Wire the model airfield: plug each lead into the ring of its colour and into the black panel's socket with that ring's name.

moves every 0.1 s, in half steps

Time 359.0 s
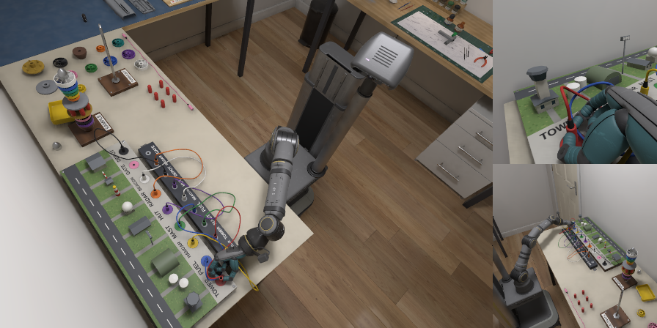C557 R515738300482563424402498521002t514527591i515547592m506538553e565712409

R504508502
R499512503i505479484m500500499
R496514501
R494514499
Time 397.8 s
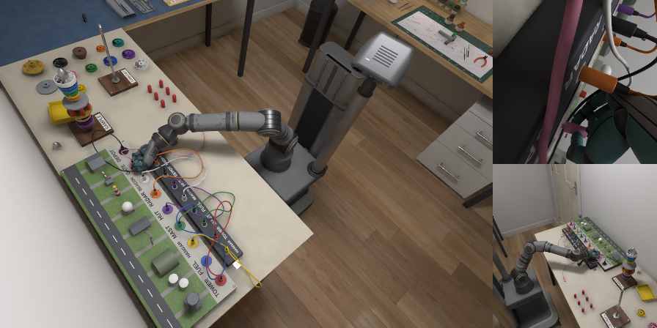C557 R433739395411546493506497400000t508533589i515549592m505538553e549706427

Rt505491502i499506499m500499507
R496504505t505489503i499508500m500500505
Rt505489502i499508500m500500504
Rt502495500m500500502
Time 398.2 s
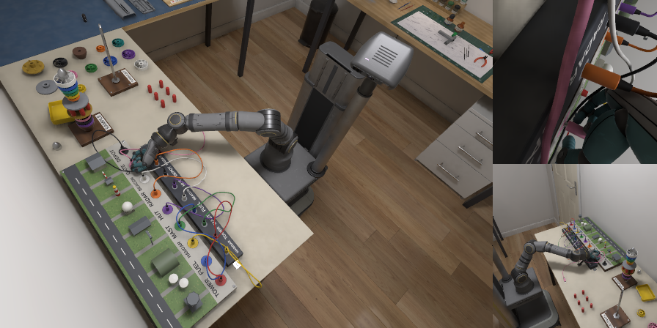C557 R433739396411546494506498400011t514522592i515556591m505537560e549706427

Ri500501500m500500502
Rt499501499m500500502
R500494500
R499488498
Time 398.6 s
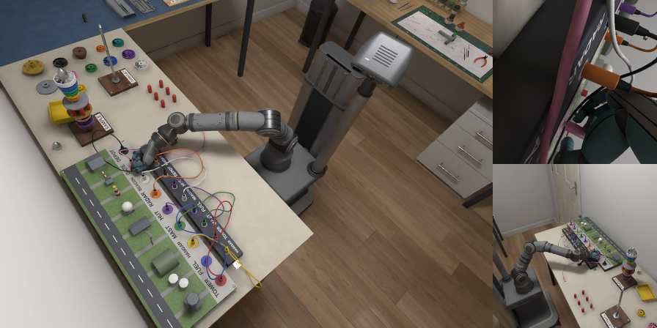C557 R433739396411545494506498400013t514521591i514557591m505536563e549706427

R499488498
hold
Rm500500499
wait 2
R499496498
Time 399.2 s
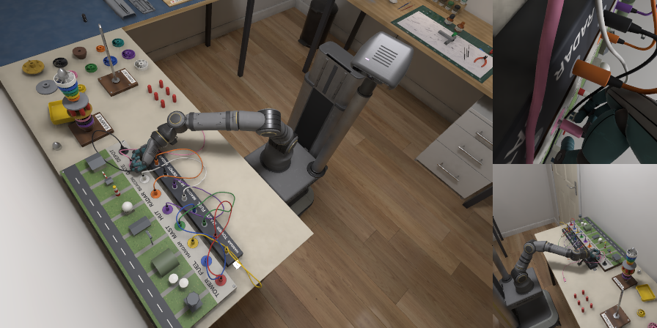C557 R433737395411545494506498400012t514522591i514557591m505536562e549706427

R498494497t500502500i500498500
Rt500502499
Rt500502500
Rt500501500i500499500
Rt500504499i500496499m500500498
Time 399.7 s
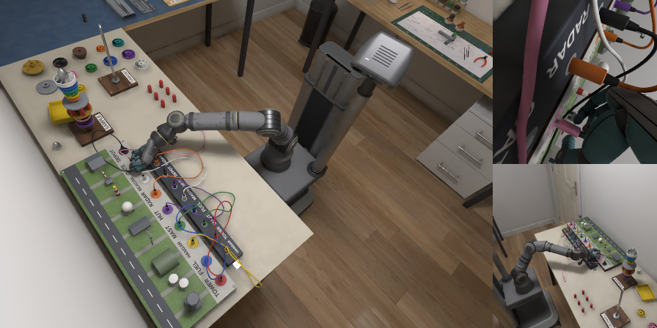C557 R433736395411545494506498400010t514524590i515555591m505536562e549706427

Rt500503500i500495500m500500501
Rt500503500m500500501
Rt500502501i500496501
Rt500502500i500495500
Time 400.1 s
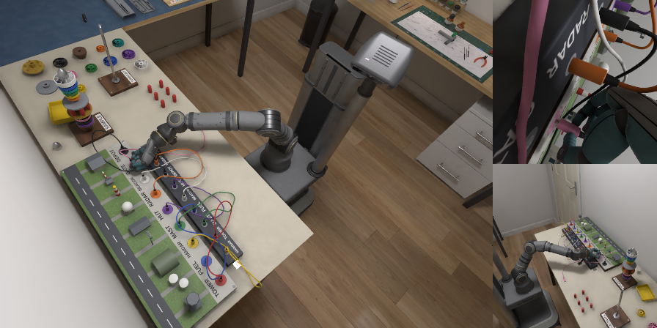C557 R433736395411545494506498400003t514527591i515550592m505536562e549706427

Rt500502500
Rt500498500i500499500
Rt501502499i501496498m500500499
Rt501505497i501493496m500500497
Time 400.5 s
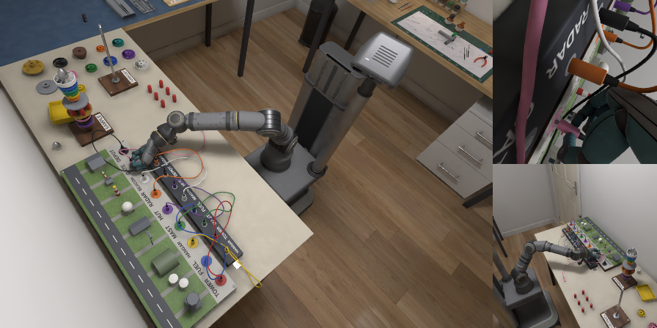C557 R433736395411545494506498400002t515527590i515548592m505536562e549706427

Rt501507497i502492496
Rm500500497
Rm500500497
Rt500507497
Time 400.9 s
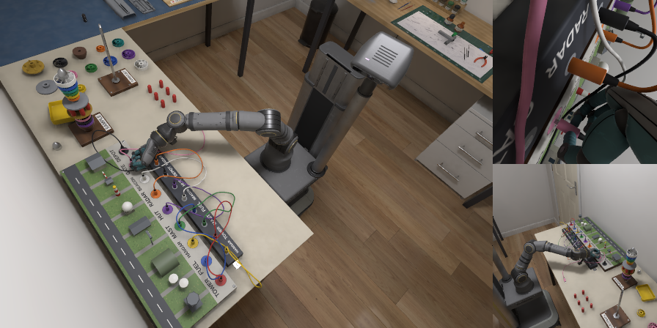C557 R433736395411545494506498400001t515528590i517547591m505536558e549706427

Rm500500497
Ri500493496
hold
Rt501507497m500500498
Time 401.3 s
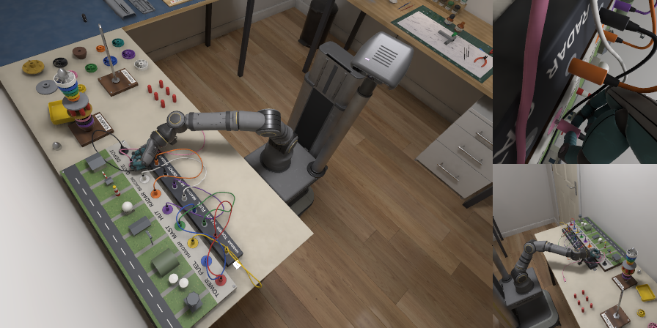C557 R433736395411545494506498400001t514528590i515547591m505536556e549706427

hold
Rt501509496i502490495m500501498
R501500504t503517490i504483489m500501500
R502502506t504525483i506477481m500501500
R504506507t504526482i506477480
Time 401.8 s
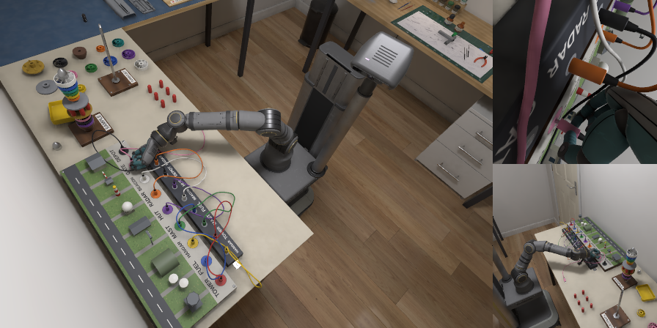C557 R433736395411545494506498400001t515529590i515547592m506537554e549706427

R507512503t504526481i506476479m500500499
R503514498
R499516496t505526480i507474477
R496518498
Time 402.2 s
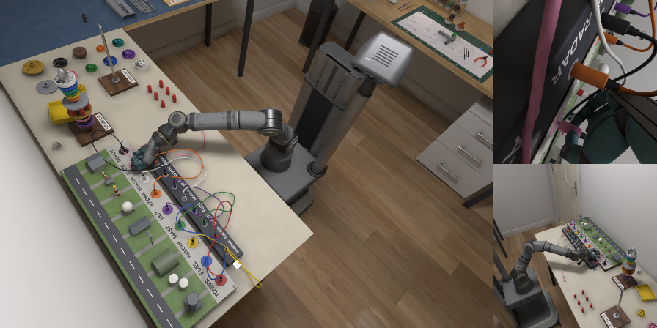C557 R433737395411545494506497400000t513530590i515548593m506537553e550706427

R496518501
R496518505
R498518508
R501518504
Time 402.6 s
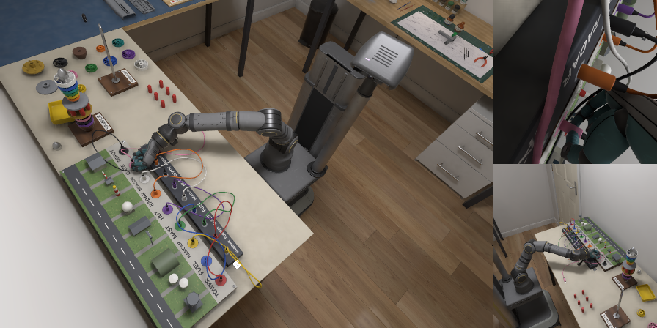C557 R433738396411545493506497400000t513531590i515548593m506537553e549706427

R501516502
R500516500
R497518499
hold
hold
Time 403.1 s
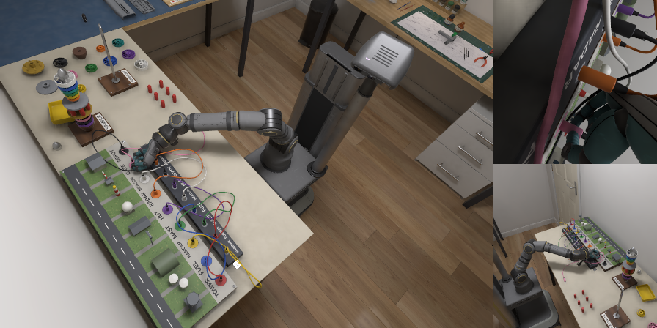C557 R434738395411545494506497400000t512531590i515548593m506537553e550706427

R497508499t507525481
R498500501t505519488i505480484m500500502
R498498501t503505496i501494494m500500505
R498496501t502494501i499506498
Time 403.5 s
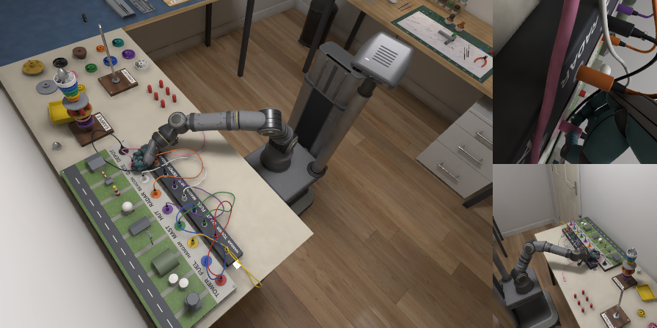C557 R434738395411545494506498400000t513530590i515549592m506537556e550706427

R506496501t501492502i499508499m500500504
R516492502t501491502i499508500m500500503e514492500
R526484502t500496500m500500504
R533476502500498500500i500501500
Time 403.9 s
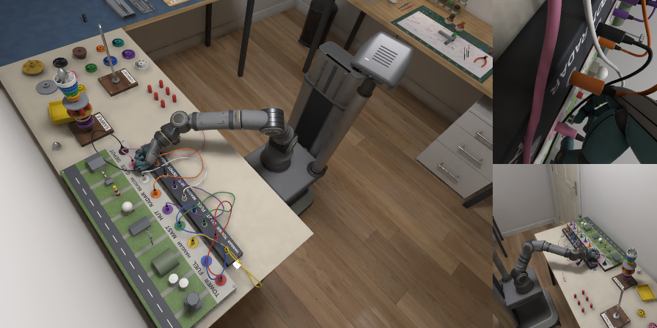C557 R436737396411545494506498400012t514522591i514557591m506537561e552705427

R533454509500492500500t500501499i500499500m500500502
R531432518499482498500
R531410525498476497500
R537398533499476496500
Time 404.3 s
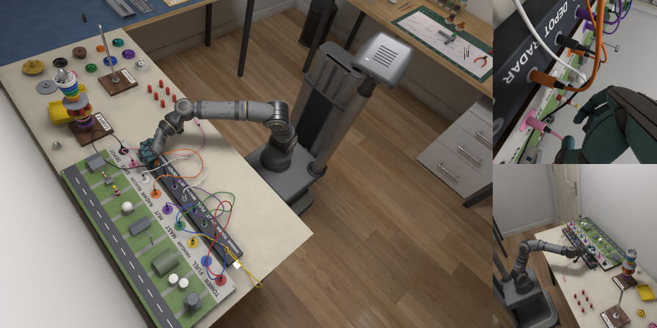C557 R442724398413546484516497401011t514523590i514556591m506537562e555701432

R551402547500488493500
R566418559498506489500
R572448565497524485500t500502499i500497499
R571478563496536483500t500501500i500499500
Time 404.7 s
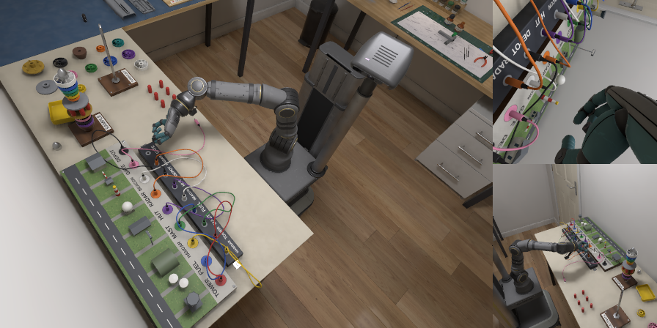C557 R454711408415552488511495401009t514524590i515555591m506537562e564696443

R565496560496542483500t500503499i500497499
R563498559498542487500t500500501i500500501
R562494557499544488500
R564494556499544488500
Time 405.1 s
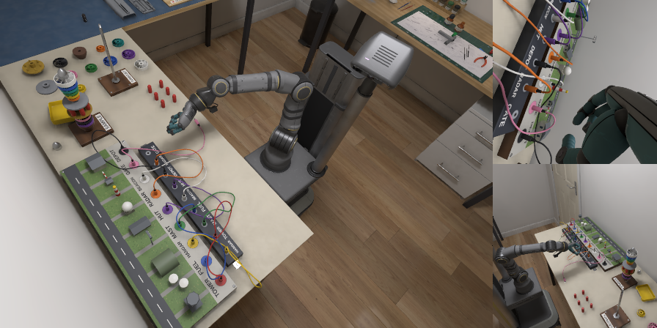C557 R466711419419558508485493401009t514524591i515554592m506537562e577696464

R562496557498544487500
R562498557498544487500
R560504556497544485500
R556510554497546485500
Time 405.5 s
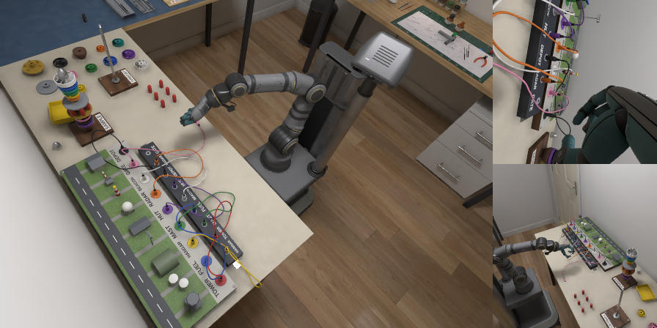C557 R477711430429565528459493409009t514524591i515554592m506537562e590698466

R550520553497546485500
R545532552498546487500t500500499i500499499
R539548551498544487500t500501500i500499500
R530564548497544488500
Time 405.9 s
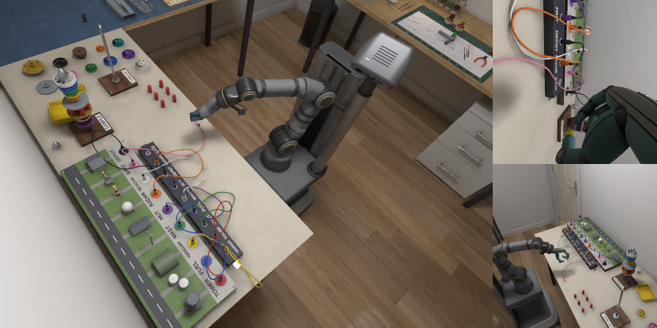C557 R485716438442569542438496422008t514524590i515554592m506537562e600700462

R520580544497542488500
R513588542498542489500
R509584535497536492500
R506570527498530494500
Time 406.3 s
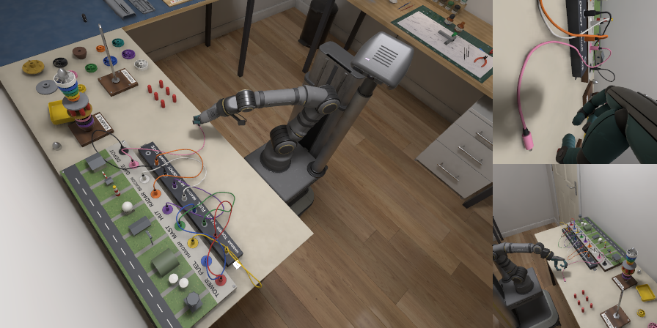C557 R489732447460574554419499442008t514525591i515554592m506537562e604701456

R504544517499518496500
hold
R499506503
hold
hold
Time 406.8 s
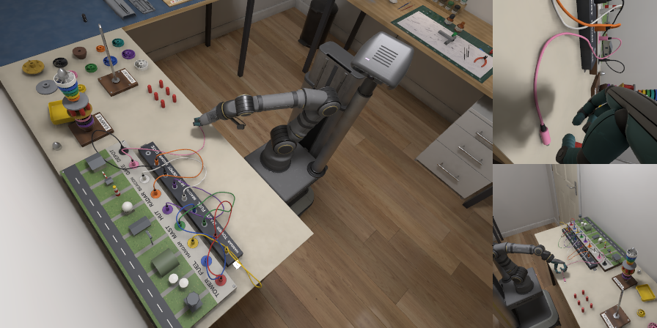C557 R490736449464574557416500446007t514525591i515554592m506537562e604700453

R490512507
R482526517
R475538524
R475542527497500499500
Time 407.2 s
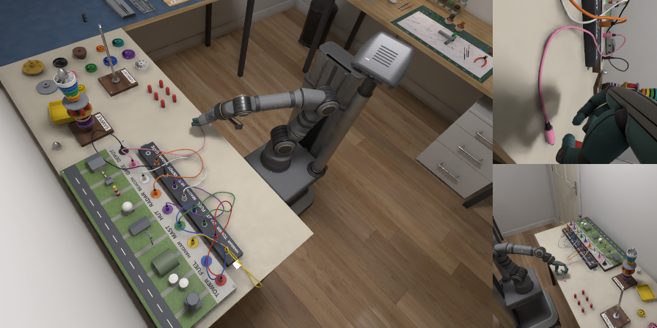C557 R487740451464574557416500446007t514525591i515554592m506537562e602700453

R478542522
R486540514
R493534507
R497526502
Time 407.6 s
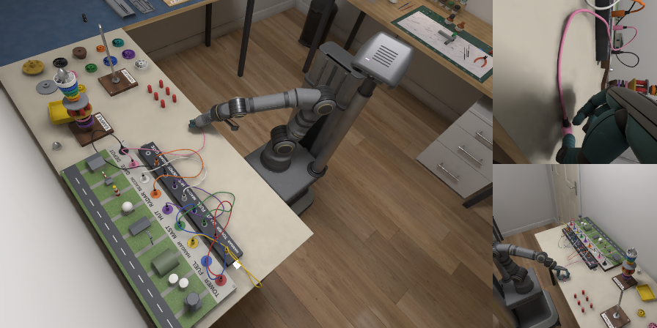C557 R485747454464575556416500446007t514525591i515554592m506537562e599698452

R497516499
hold
hold
Rt501504500i501495500
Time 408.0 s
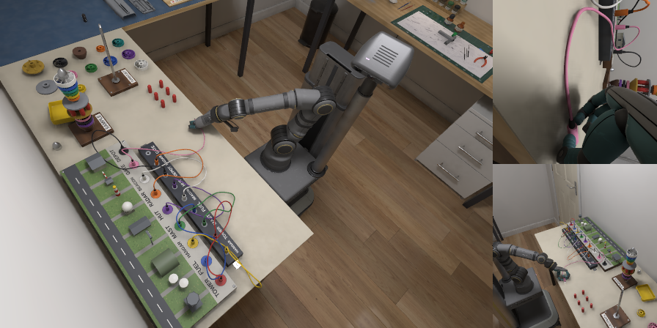C557 R485748454464575556416499446007t514525590i515553592m506537562e599698452

hold
hold
Ri501495500
Rt501499500i501495500
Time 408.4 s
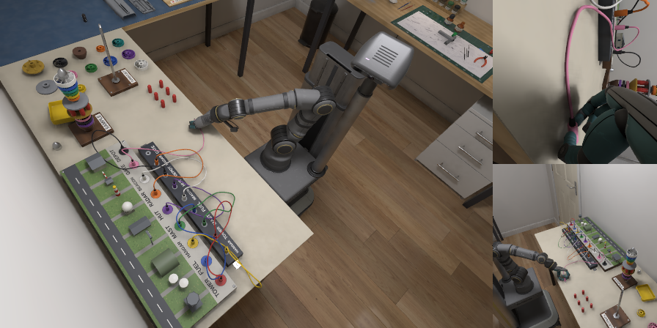C557 R484748454464575556416499446003t514528591i515551592m506537562e599698452

Ri500499499
Rt501501498i501497498m500500499
Rt501503498i501496498m500500497
hold
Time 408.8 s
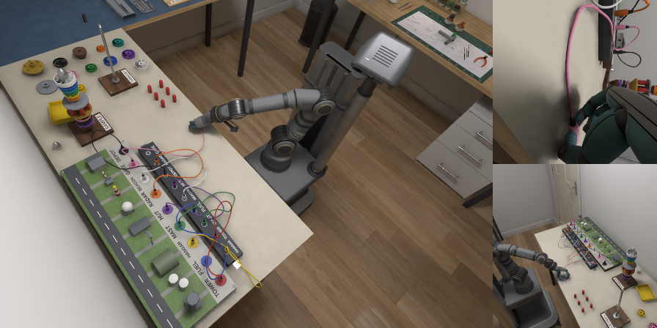C557 R484748454464575556416499446003t515528589i515550591m506537561e599698452

Rm500500497
Rt500503499m500500497
hold
Rm500500497
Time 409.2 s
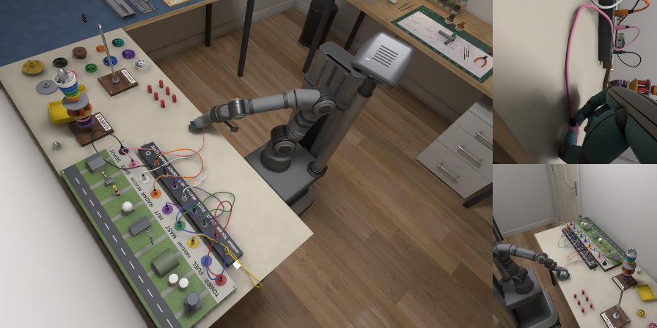C557 R484748454464575556416499446002t514529589i515550591m506537557e599698452

Ri501496499
Rm500500498
Rm500500498
R500496500t501505498i501493498
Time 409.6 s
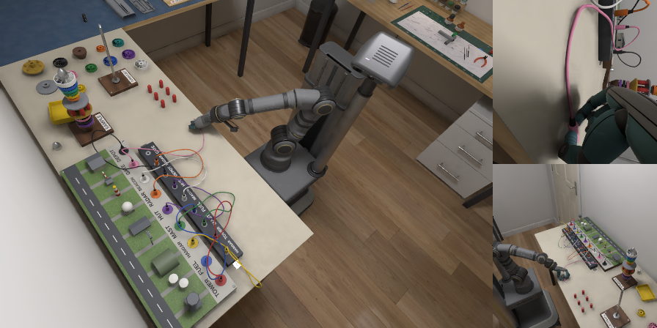C557 R484748454464575556416499446002t514529589i516550591m506537554e599698452

R500478500499500498500t501507498i501492497m500501498
R494458499492502496500
R488442493484502491500t501505498i501495498
R483436490475504488500t501503499i501497499
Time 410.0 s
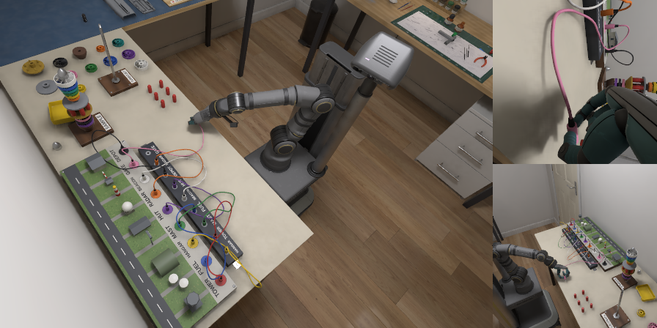C557 R484741453467579551415499447002t515528590i516549592m506538553e598698454

R480434485467504484500m500500501
R476436482462504482500t500503498
R473440477461504481500t500504498i500496498
R469446475461504481500
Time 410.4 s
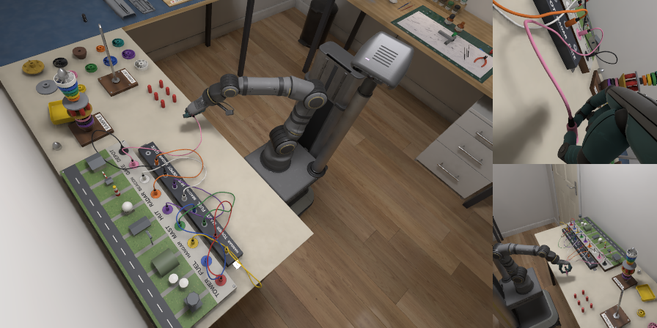C557 R480731450477592533413496450002t515528590i515549592m506538553e590696457

R467452472461506481500
R463458467461504481500
R462464461459504482500
R459470457459504482500
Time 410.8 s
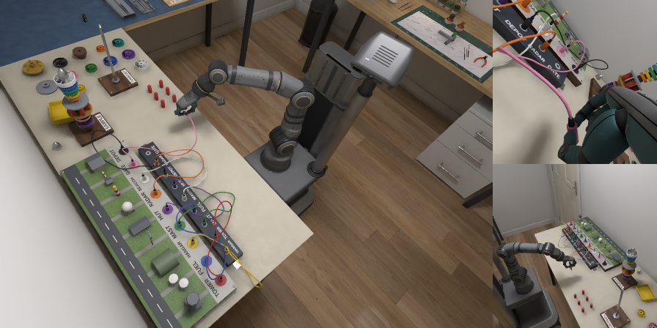C557 R474723443489599509412495454002t515528590i515549592m506538553e579695455

R458476459459506482500
R457478457459506482500
R455480455459504482500
R455482455459504482500t501505498i501495498
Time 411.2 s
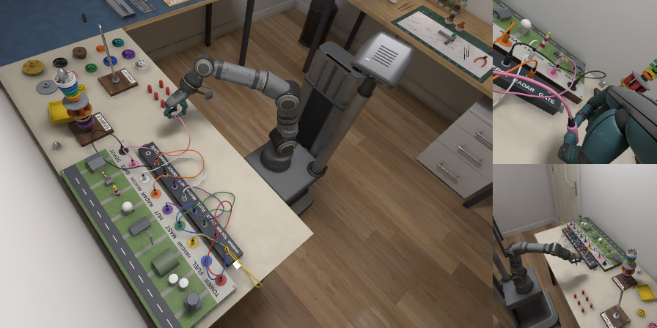C557 R467719434500599485410494458002t515528590i515549592m506538553e566696451

R457482454461504481500t501506498
R457482454459506479500t501507497i501494497
R457482454458506480500i501493496m500500499
R455486455458506480500t501508496i502492496
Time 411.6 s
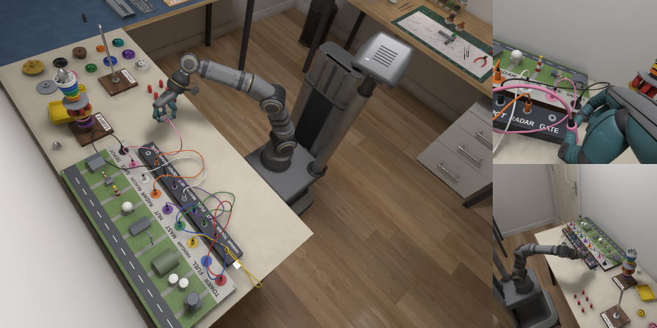C557 R461716427510593464408495462002t515529590i515549592m506538553e553699449

R457492454459504482500t501509496
R456502452459504482500
R456514452459506482500
R456532452459506482500
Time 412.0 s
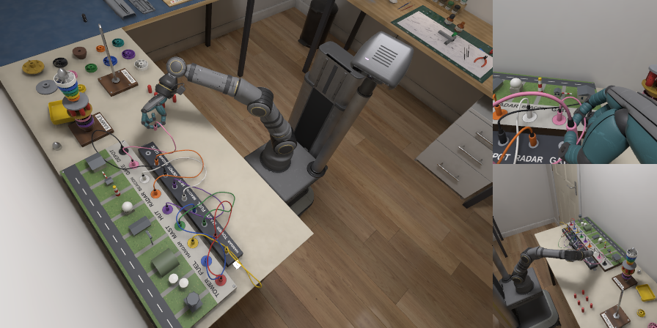C557 R452716416519577439406497466002t514529590i517549592m506538553e543705449

R457552454462506482500
R462568458466504485500t501507497i500493496
R468572466471504486500t501504498i499495497
R476566475479502490500i499496498
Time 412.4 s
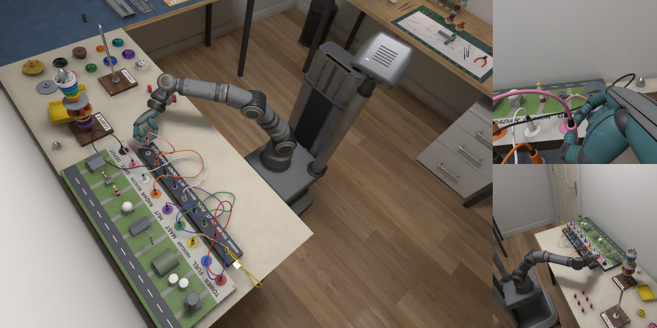C557 R446727409524561425405499469002t515529590i515549592m506538553e537708449

R486556486487502495500t501504498m500500501
R494540492
R499522498
hold
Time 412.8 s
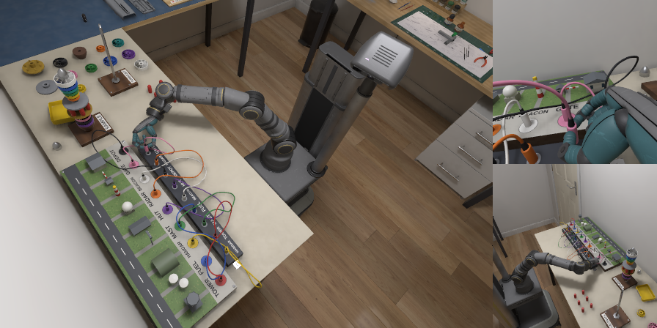C557 R445733408525557422405499469002t515528590i515549592m506538553e536710449

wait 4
R502498499
hold
hold
hold
R500504500505500504500
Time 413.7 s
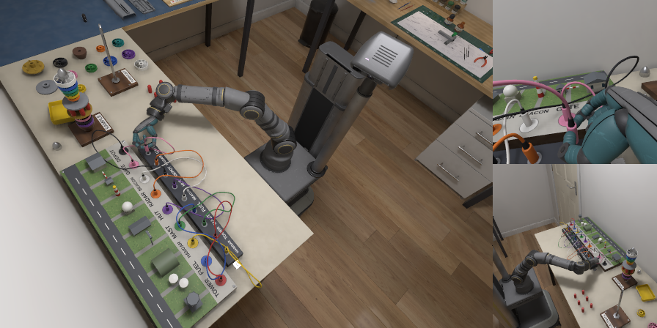C557 R445733408525557422405499469002t515528590i515549592m506538553e536709449

R500508500511500505500
R500512500512500507500
R498514501508500504500
R498512501
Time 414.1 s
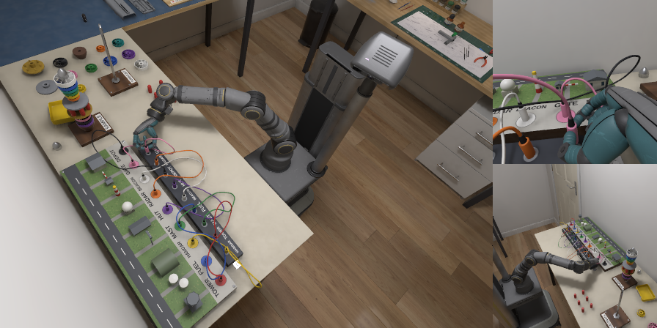C557 R445735408523562425405498469002t515528590i515549592m506538553e537709448

R501512502
hold
R504506502
R502504499
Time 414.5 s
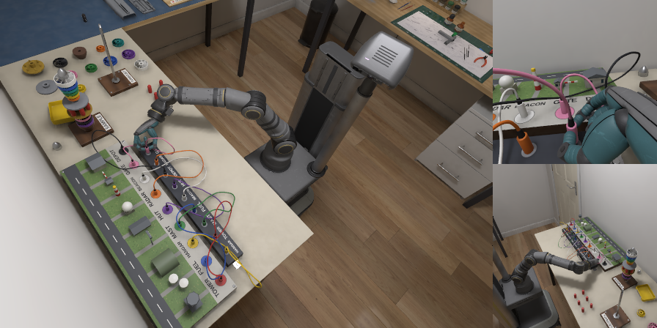C557 R445737408523563425405498469002t515528590i515549592m506538553e537708448

R501504497t500505498i501495497
R497502495t500506498i501494497
R495504496t500507497i501493496m500500499
R496504501t500508497i502492496
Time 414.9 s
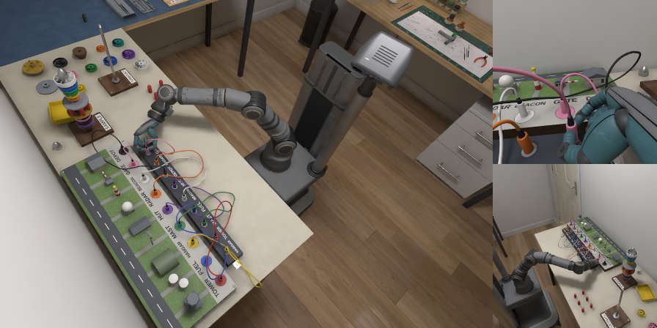C557 R445737408523563426405498469002t515528590i515549592m506538553e537709448

R498504504t500509496
R501504504
R503504501
hold
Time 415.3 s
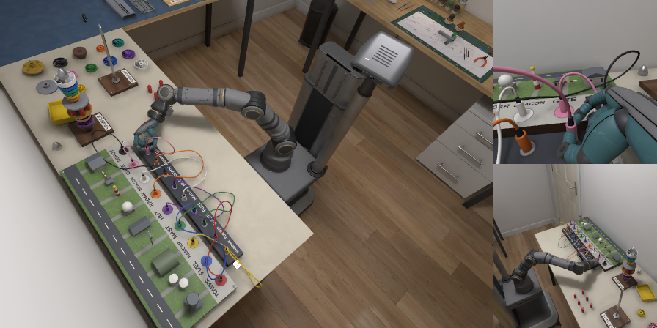C557 R445737408523563425405497469002t515529590i517549592m506538553e537709448

R501504497
R498506497
hold
hold
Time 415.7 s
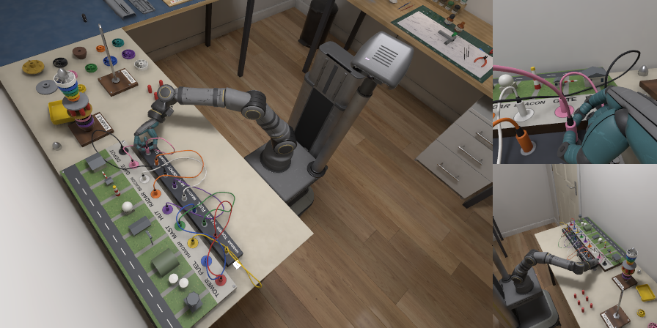C557 R445737408522563425405497469002t515529590i517549592m506538553e537709448

R499506498
hold
hold
R499506498
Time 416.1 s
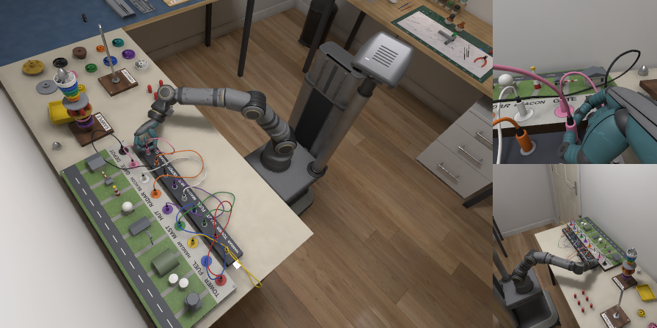C557 R445738408522563426405497469002t515529590i517549592m506538553e537709448

hold
hold
Ri500491496
R502506499i500491495
R503506501
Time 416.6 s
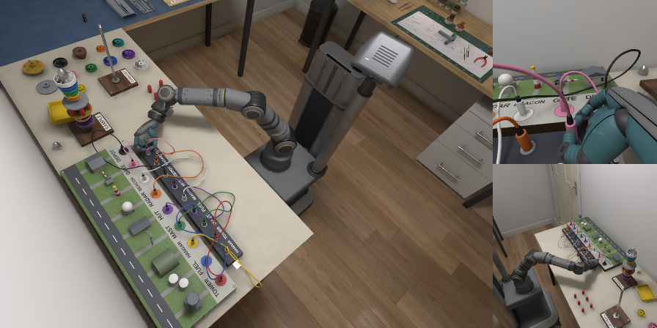C557 R445738408522563426405497469002t515529590i515549592m506538553e537708448

hold
R502504503
R501504504
R499504503
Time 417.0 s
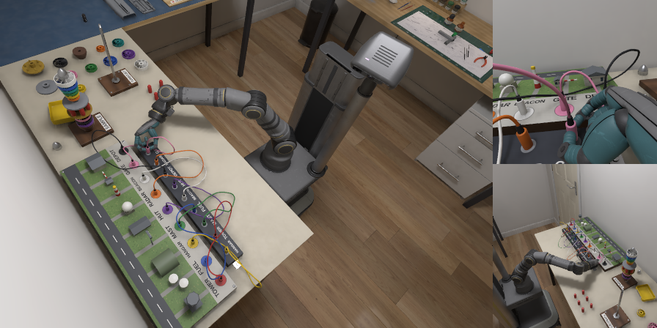C557 R446738408522563425405497469002t515529590i515549592m506538553e537708448

R498504501
R497504499
R498506497
hold
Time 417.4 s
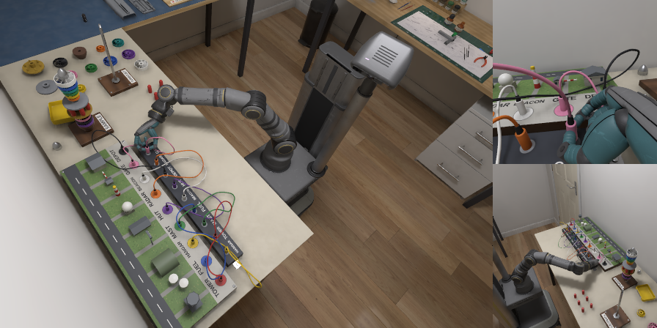C557 R445738408522563425405497469002t516529590i515549592m506538553e537708448

R499506496
R501506497
hold
R500506500
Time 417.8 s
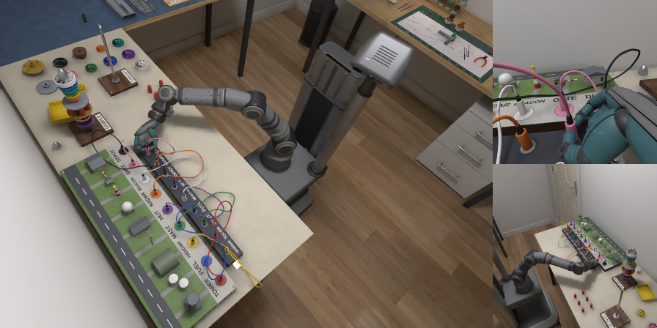C557 R445738408522563425405497469002t516529590i515549592m506538553e537708448

hold
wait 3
Rt500512494i502489494
Ri503488493
R500508500
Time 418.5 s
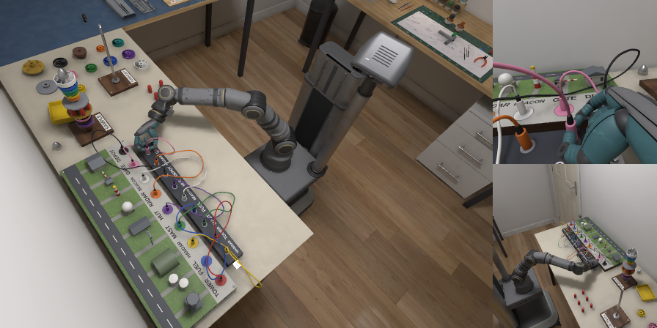C557 R445738408522563425405497469002t516529590i515549592m506538553e537708448

R498508501
R494508499
R495506496
R498504494
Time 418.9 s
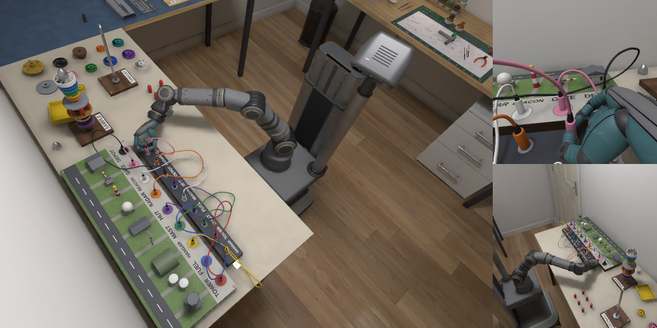C557 R445739408522563426405497469002t516528591i515548591m506538553e537709448

R502504496
R503506498
R503506501
hold
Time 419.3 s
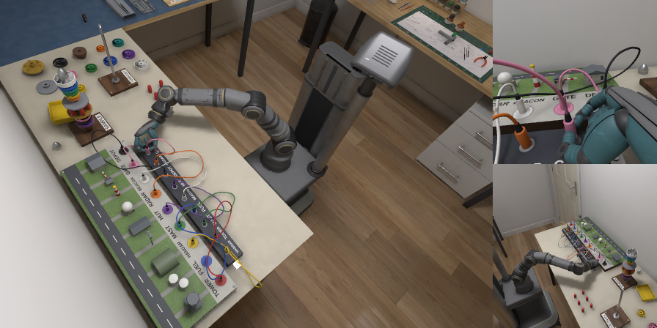C557 R445739408522563426405497469002t515528591i515549591m506538553e537708448

hold
R499504498
hold
hold
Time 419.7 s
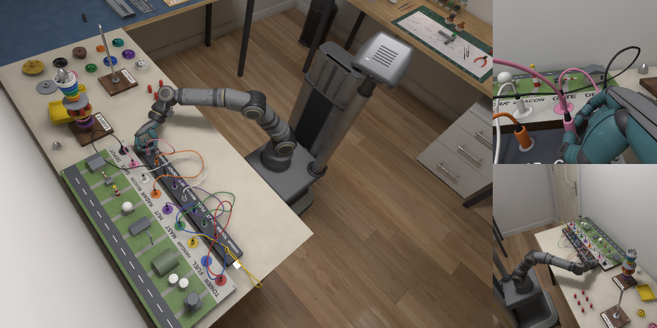C557 R445739408522563426405497469002t515528591i515548591m506538553e537708448

hold
R499486498t499511494i502489494
R498468501503500501500
R502444506507500503500t499510495i501491495
